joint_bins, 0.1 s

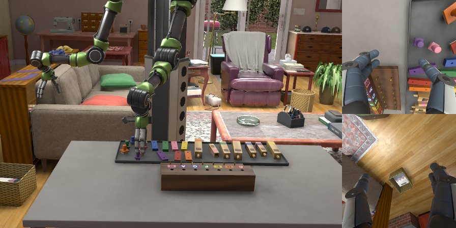R joints 55 12 79 -35 -112 -63, 274 -599 115, 0 0 -100, 100 0 0, 126, tips 0 -75 146, 12 74 147, -12 74 147. L joints 12 32 46 7 -113 15, 577 324 96, 5 6 -100, -90 -43 -8, 86, tips 0 52 146, 12 -51 147, -12 -51 147. Torso joints 786. Base. Camera 1790 1198 722, -81 -49 -31, -53 85 3

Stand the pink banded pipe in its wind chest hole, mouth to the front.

128 128 128 128 128 128 255 128 128 128 128 128 128 128 128 128 140 121 137 135 129 143 132 128 125 128 128 131 128 128 131 128 128 128 128 128
